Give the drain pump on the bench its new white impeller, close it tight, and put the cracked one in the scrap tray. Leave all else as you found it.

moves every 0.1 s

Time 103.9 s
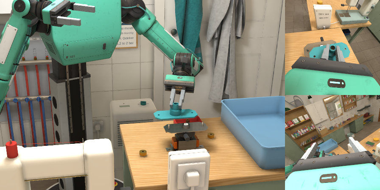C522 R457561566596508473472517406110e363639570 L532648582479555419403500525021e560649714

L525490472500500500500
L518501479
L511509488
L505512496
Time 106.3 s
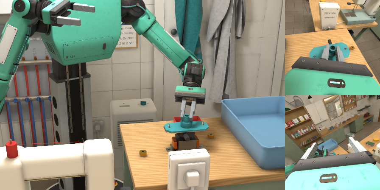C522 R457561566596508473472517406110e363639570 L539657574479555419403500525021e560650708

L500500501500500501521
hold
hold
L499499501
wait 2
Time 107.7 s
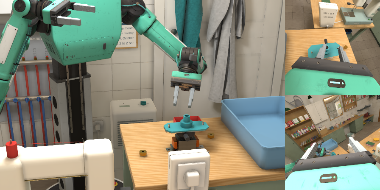C522 R457561566596508473472517406110e363639570 L534646578481565426402491517042e563646704

L462511486521489507497
L466514486521489506500
L474513490517490504500
L479511493514491503500
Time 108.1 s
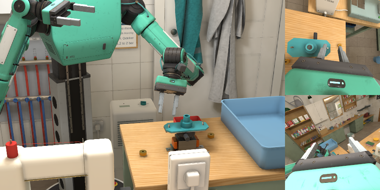C522 R456561565596508473472517406110e363639570 L520652572486582445402481497039e556647683

L482511494514491503500
L477517490518486503500
L470525487523482503500
L466532486526480501500e473487448
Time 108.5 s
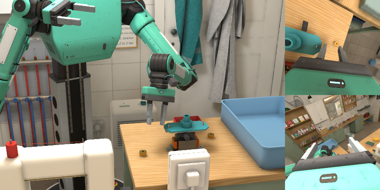C522 R457561566596508473472517406110e363639570 L509661567492595469407482469039e546646666

L468537488525480499500e482477452
L477540492521482498500e487476462
L486540496517485498500e484487474
L494531500510490499500
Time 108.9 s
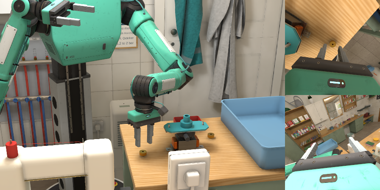C522 R456561566596508473472517406110e363639570 L500679563500600498417499444039e539638649

L497521502505495499500
L500509502
hold
hold
L500499501
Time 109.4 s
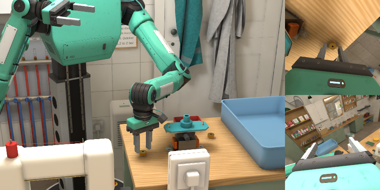C522 R456561566596508473472517406110e363639570 L500682564501600500419501442039e536639648

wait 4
L501499501
hold
hold
hold
L500503502500499501500
L500508502
L501510502
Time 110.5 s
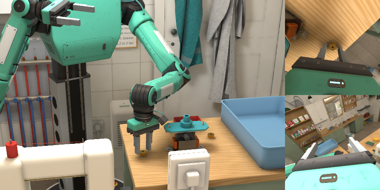C522 R456561566596508473472517406110e363639570 L500684564500600500419500441039e536640649

L501508502
L500504502
L500501501
hold
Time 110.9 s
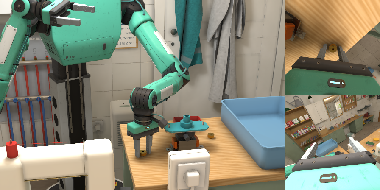C522 R456561566596508473472517406110e363639570 L500687564500600500419500441039e536641649

hold
L500498501500500500461
hold
hold
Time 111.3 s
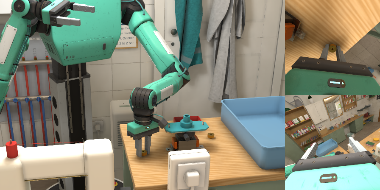C522 R456561566596508473472517406110e363639570 L500687564500600500419500441026e536641649

hold
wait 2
L503488503499495500500
L506477504499488500500
L512469506500476500500e513487499
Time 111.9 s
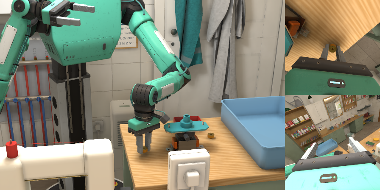C522 R456561566596508473472517406110e363639570 L501682564500600499424499435025e537640650

L517465508501465500500e522478499
L520466509501460501500e526475501
L520470509500459501500e525476503
L520471510501458500500e526472503
